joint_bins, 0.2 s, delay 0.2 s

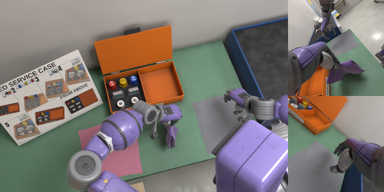R joints 107 80 -110 138 38 -60 73, 393 -250 108, 2 0 -100, 100 2 2, 48, tips 15 15 125, 24 78 125, 6 79 125, -10 40 66. L joints 122 41 -117 111 118 -37 -38, 408 30 151, 0 -1 -100, 0 100 -1, 0, tips 14 -37 126, 20 -49 125, 5 -50 126, -13 -47 122. Torso joints 494. Base. Camera 69 255 1300, 39 -13 -91, -38 -93 -3

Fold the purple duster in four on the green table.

128 128 128 128 128 128 128 128 128 128 128 128 128 128 128 128 128 128 128 128 140 124 115 134 106 144 172 0 128 128 128 128 128 128 128 128 128 128 128 128 128 128 128 128
